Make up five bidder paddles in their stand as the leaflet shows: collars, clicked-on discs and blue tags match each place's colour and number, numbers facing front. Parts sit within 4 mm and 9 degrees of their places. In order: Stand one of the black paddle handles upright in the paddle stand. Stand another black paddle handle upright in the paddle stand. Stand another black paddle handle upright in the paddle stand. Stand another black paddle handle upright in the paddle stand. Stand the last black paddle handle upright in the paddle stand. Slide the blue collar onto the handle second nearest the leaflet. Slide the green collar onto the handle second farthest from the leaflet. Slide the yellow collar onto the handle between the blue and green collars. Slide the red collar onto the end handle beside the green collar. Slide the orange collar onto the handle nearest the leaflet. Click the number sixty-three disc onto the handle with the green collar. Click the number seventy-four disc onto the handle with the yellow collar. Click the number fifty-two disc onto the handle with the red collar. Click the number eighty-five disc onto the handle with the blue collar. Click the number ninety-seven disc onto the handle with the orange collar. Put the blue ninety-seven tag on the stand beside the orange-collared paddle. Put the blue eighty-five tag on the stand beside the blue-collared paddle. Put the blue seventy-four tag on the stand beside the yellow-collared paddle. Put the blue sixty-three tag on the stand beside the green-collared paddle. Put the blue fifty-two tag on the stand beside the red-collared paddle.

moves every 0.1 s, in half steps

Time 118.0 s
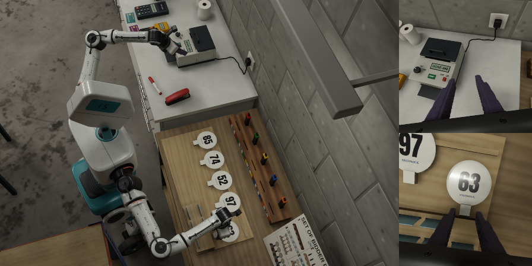C561 R539997380496600499533500405044e476928343 L492923600547579539563500422044e388888582

hold
hold
R498516500
R498530502
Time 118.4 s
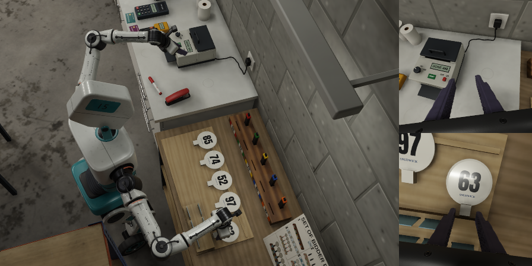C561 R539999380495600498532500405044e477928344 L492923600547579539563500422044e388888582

R498536502
R500536502
R500532500
R500526500502500500460
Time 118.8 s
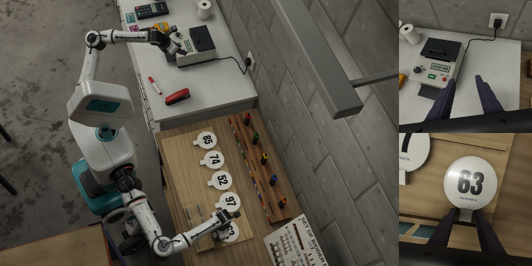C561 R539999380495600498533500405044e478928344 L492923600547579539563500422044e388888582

R500514500502500500460
R500504500500500498460
hold
R500500500500500500500
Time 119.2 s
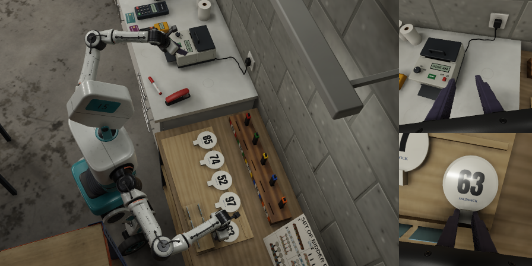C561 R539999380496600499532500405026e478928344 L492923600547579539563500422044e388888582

R500500500500500500474
R500496500
R503480505502500498500
R508464517505500493500
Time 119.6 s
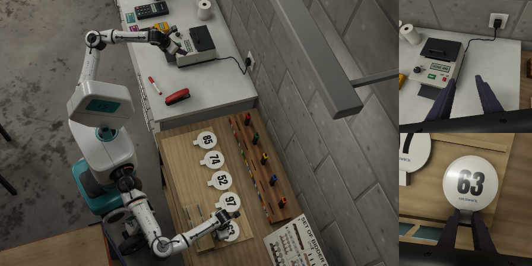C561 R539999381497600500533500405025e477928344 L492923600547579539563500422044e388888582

R519460549509500477500
R532466581512502461500
R542468607514502454500
R547468621516500453500
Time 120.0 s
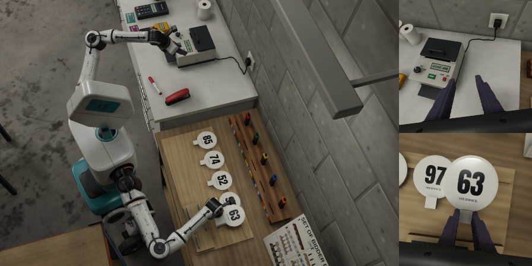C561 R547998400526596508532499405025e475928343 L492923600547579539563500422044e388888582

R546468625517500457500
R544466625516500460500
R544466624514500460500
R544466624514500462500
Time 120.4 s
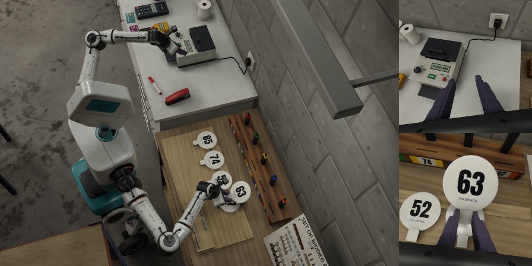C561 R557990427553583517531500405025e484925348 L492923600547579539563500423044e388888582

R542464624514500462500e569470561
R541464622512500462500e573466572
R543462622512500462500
R543462622512500462500
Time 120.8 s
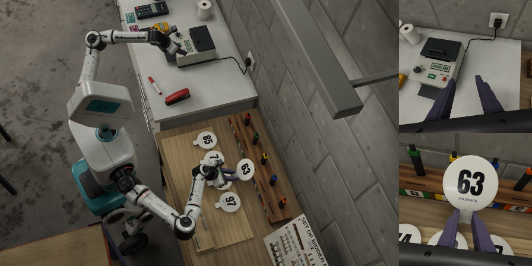C561 R566983454574563524531500405025e500919364 L492923600547579539563500422044e388889582

R539460622512500462500
R539460622514500462500
R541460622513500458500
R541460620515500456500
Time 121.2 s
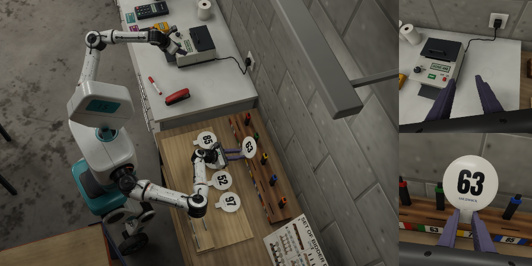C561 R574974481588537529531500405025e513920388 L492923600547579539563500423044e388889582

R540458616516500451500
R539458610515502449500e515540622 Le500500502
R544466589513500458500e504536600
R550478561508500472500e497528570
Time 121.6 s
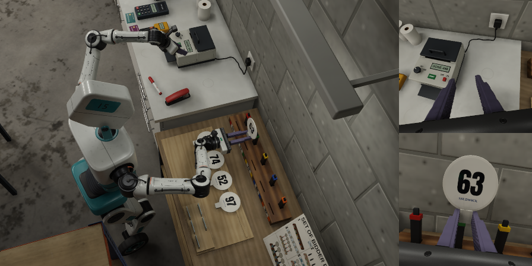C561 R583966502595504531531500405025e516928413 L492923600547579539563500423044e388889582

R552490532503500487500e497516542
R544498515501500496500
R528498504
hold
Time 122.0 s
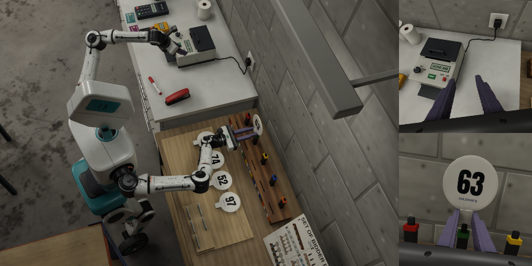C561 R590966506595500531531501405025e516931419 L492923600547579539563500422044e388889582

hold
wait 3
R502500498
hold
hold
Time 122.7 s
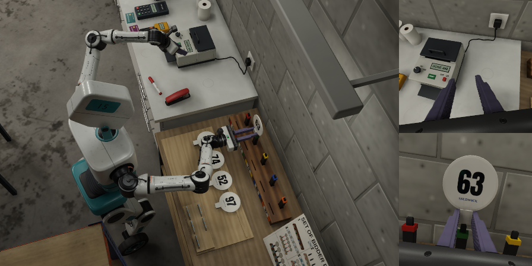C561 R591966506595500531531500405025e516930419 L492923600547579539563500422044e388889582

hold
R513504503
R524508507
R518516508
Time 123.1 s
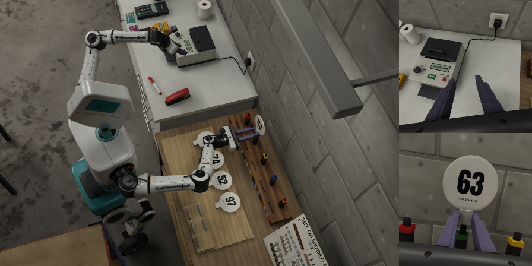C561 R594967507595500531531500405025e516931421 L492923600547579539563500422044e388889582

R507522503
R500524500
R500524500
R498516502
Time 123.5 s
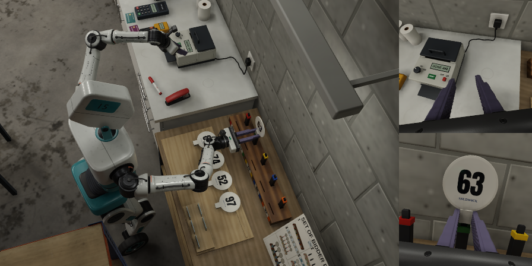C561 R594971507595500531531500405025e515935422 L492923600547579539563500422044e388889582

hold
hold
hold
R502510498
R502518500
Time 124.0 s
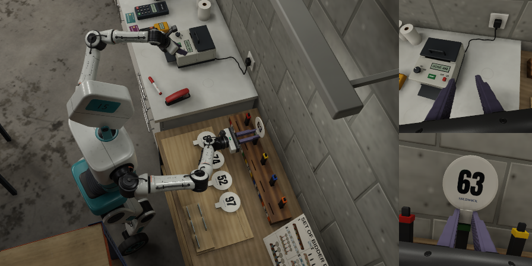C561 R594973507595500531531500405025e515935423 L492923600547579539563500422044e388889582

R500524500
R498528500
R498538500
R500544500
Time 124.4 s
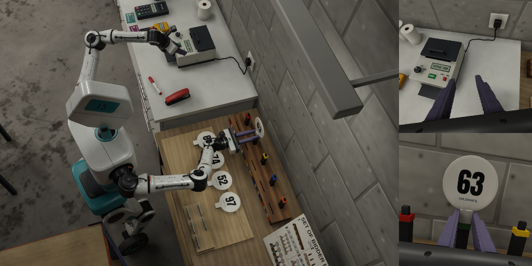C561 R594974507595497530530501405025e514938424 L491923600548579539563500422044e388889582

R500544500
R500542500
R500530500
R500516500e503488495
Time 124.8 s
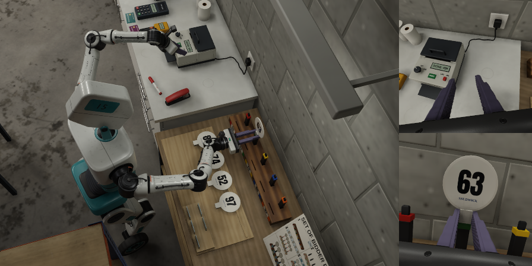C561 R594974507595496530530500405025e514938424 L491923600548579539563500422044e388889582

R500502500e505482493
R498492500e503480495
R498488500e502488498
hold
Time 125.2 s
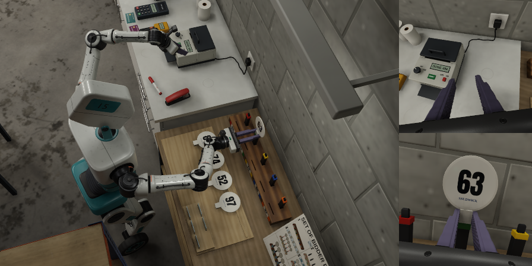C561 R595972507595499531531500405025e515935423 L492923600547579539563500422044e388888582

hold
hold
hold
R498506500
R498510500500500502517
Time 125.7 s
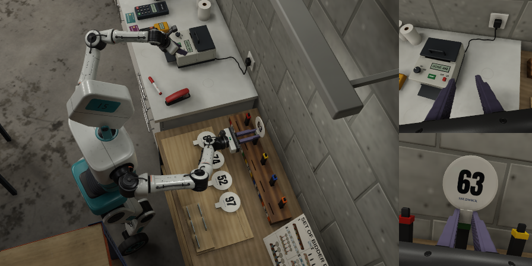C561 R595973507595499531531500405025e515935423 L492923600547579539563500422044e388888582

R498510500
R498504500
hold
hold
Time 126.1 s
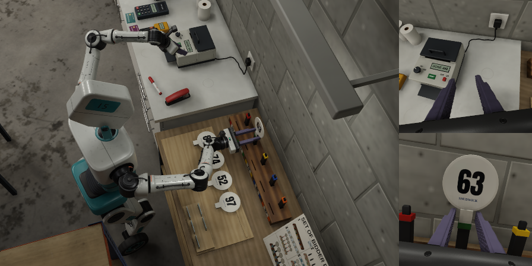C561 R594974507595500531531501405042e514936423 L492923600547579539563500422044e387888582

hold
R498500498
R480500492
R462500486498500502500
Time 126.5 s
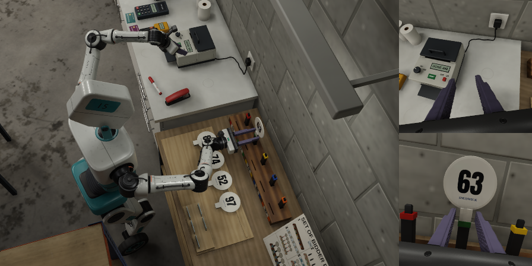C561 R591974506595500531531500405042e515935422 L492923600547579539563500422044e387888582

R447506481495500513500
R438514477491500526500
R437524473486500540500
R434532471483500553500e505448460
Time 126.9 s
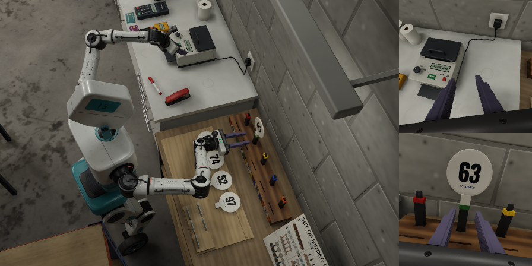C561 R580977501593520530531500405042e516930413 L492923600547579539563500422044e387888582

R425536467482500557500
R414540464480500560500
R407540461480500560500
R403540458480500560500
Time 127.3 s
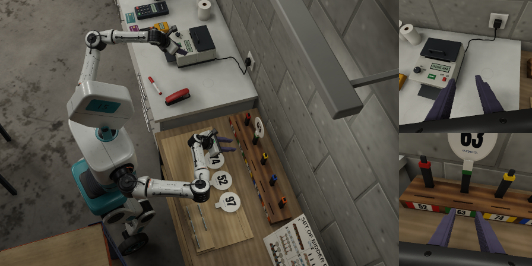C561 R559986493572565524531501405042e516921406 L492923600547579539563500422044e388889582

R400540456478500560500
R398538457478500560500
R401534458480500560500
R407530461480500560500e499494496
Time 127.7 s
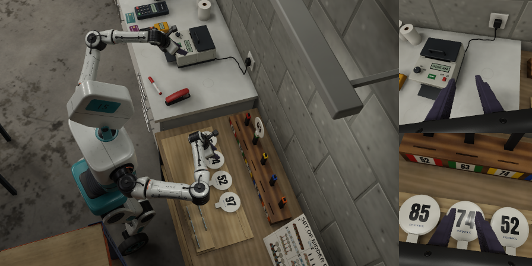C561 R537993483538592513531500405042e515917401 L492923600547579539563500422044e388889582

R417524465480500558500e500496502
R428518473483500553500e502504508
R449514481487500542500e502510510
R466508487490500529500e502510508
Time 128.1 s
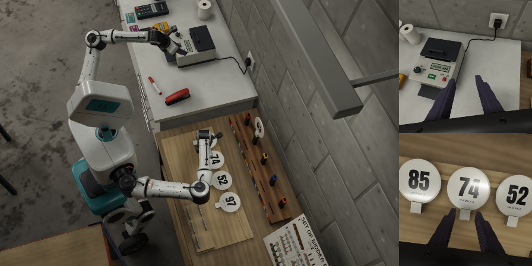C561 R524997478504600502532500405042e516918402 L492923600547579539563500422044e388889582

R484504493495500515500e501506504
R496500499e500500500
Re500500500
hold
R500504500
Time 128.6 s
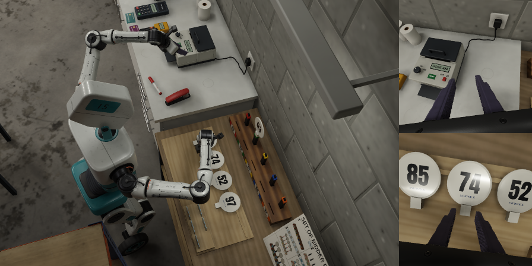C561 R523997477500600501532501405042e516919403 L492923600547579539563500422044e388889582

R500516500
R500528500
R500536500
R500538500
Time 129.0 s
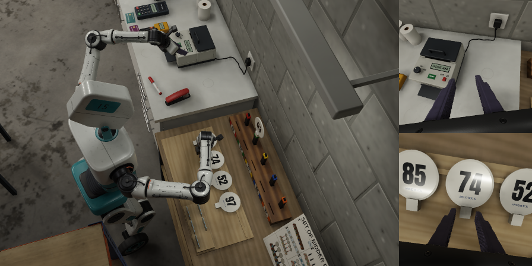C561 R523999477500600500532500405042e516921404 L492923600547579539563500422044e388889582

R500534500500502500500
R500528498500502500460
R500516500500500500460
R500506500500500500460
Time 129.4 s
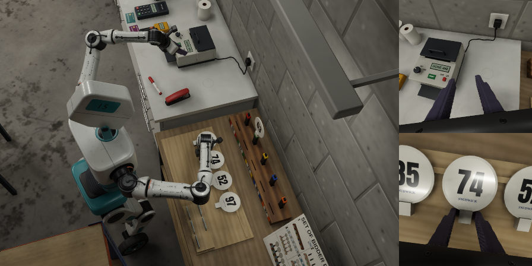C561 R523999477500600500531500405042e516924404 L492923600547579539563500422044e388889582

hold
hold
R500498500500500500474
R500496500
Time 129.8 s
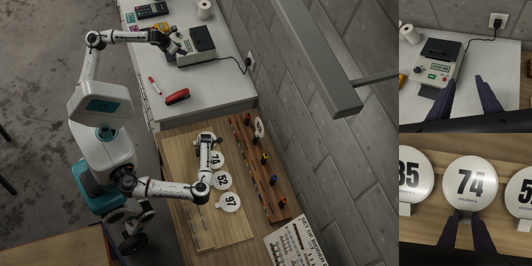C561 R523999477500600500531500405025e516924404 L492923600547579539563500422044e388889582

R504478501501500496500e499482496
R512460499504500489500e498472492
R538458498508500472500
R565462498514500454500
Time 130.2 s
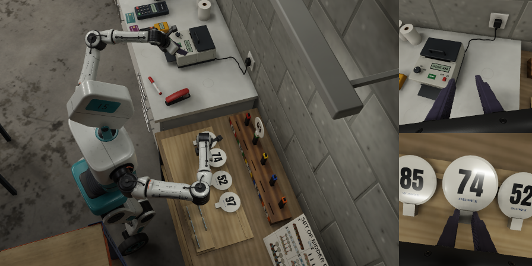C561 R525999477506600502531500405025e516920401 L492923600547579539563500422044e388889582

R585460498519500445500
R600454496520500440500
R607448495520500440500
R614442495519500438500
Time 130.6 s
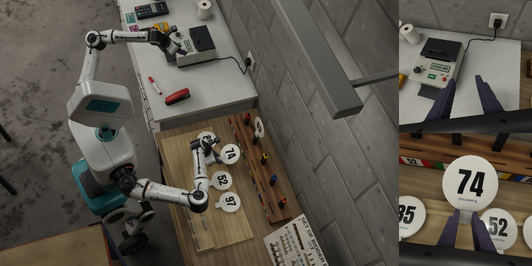C561 R547992476551584517531500405025e514918392 L492923600547579539563500422044e388889582

R615438493519500438500
R615436493521500438500
R611438492521502438500e495522477
R605440491519502438500
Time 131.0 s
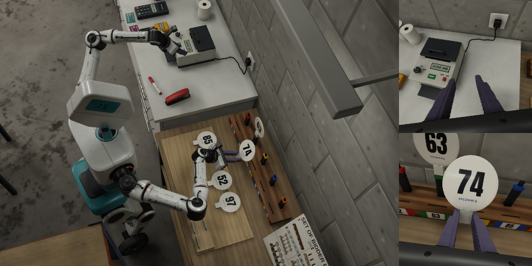C561 R572978475583550526530500405025e512922385 L492923600547579539563500422044e388888582

R592442492519500438500
R582450492518500441500
R574462500516500451500
R570474509511500465500
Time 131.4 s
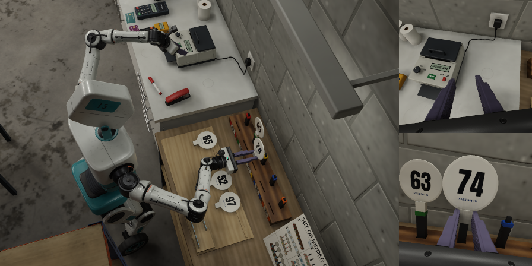C561 R591967474595509530530500405025e512930387 L492923600547579539563500422044e387888582

R558486514506500482500
R546494512
R526500507
hold
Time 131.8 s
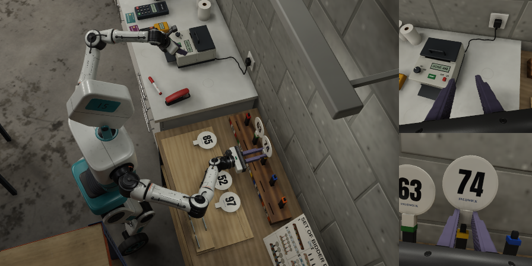C561 R601966476595500530530501405025e513932392 L492923600547579539563500422044e387888582

R500500500
hold
hold
hold
R513504503500500498500
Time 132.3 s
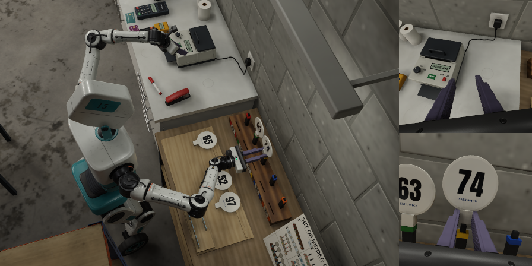C561 R601966476595500530530501405025e513932392 L492923600547579539563500422044e387888582

R522508507
R516516509
R507520503
R502524500
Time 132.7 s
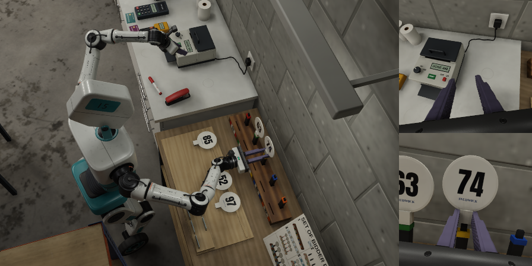C561 R604969477595500530530500405025e514934395 L492923600547579539563500422044e387888582

R500524500
R500516500
hold
hold
hold
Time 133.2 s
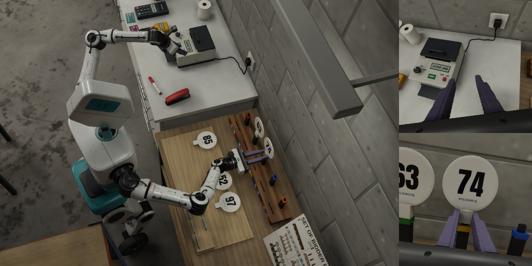C561 R604972477595500530530500405025e514936396 L492923600547579539563500422044e387888582

hold
R500508500
R500518500
R500522500
R500530500
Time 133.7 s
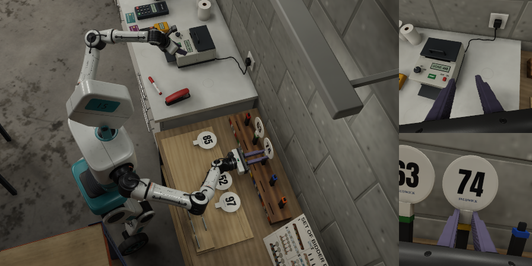C561 R604973477595499530530500405025e514937397 L491923600547579539563500422044e387888582

R500538500
R500544500
R500544500
R500542500
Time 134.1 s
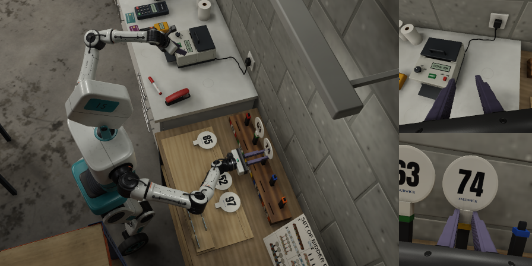C561 R604974477595496530530500405025e514939398 L491923600548579539563500422044e387888582

R500530500
R500516500
R500502500
R500492500
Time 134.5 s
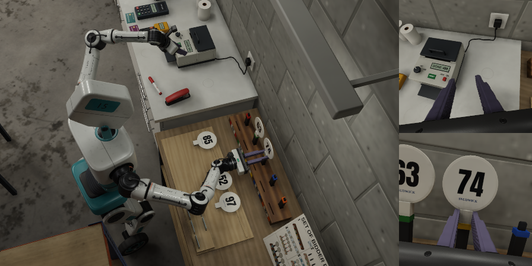C561 R604973477595498530530500405025e514938397 L492923600547579539563500422044e387888582

R500490500
R500490500
hold
hold
